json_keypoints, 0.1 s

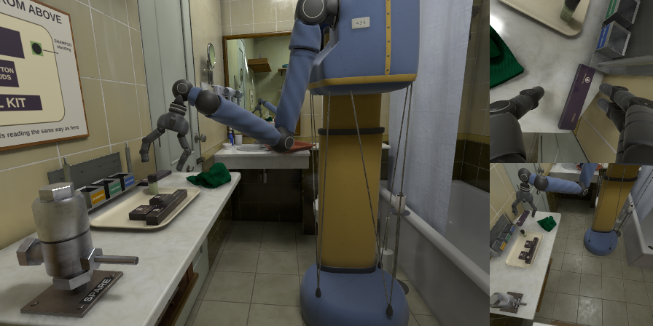R 463 -801 71, 24 -29 -93, 19 -92 33, 99, tips 0 -61 177, 15 60 178, -15 60 178. Base. Camera 1367 -398 254, -97 -12 -21, -11 99 -4
{"arm": {"points": [434.1, -766.7, 182.7, 451.8, -746.1, 51.6, 474.0, -855.8, 91.1], "thumb": [0.0, -61.3, 177.1], "index": [15.2, 59.9, 178.2], "middle": [-15.2, 60.1, 178.2]}, "base": [0.0, 0.0, 0.000]}

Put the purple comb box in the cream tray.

{"arm": {"points": [432.3, -786.4, 179.0, 449.5, -755.7, 49.8, 458.0, -870.8, 78.2], "thumb": [0.0, -61.5, 177.0], "index": [15.2, 59.7, 177.9], "middle": [-15.2, 60.4, 178.2]}}
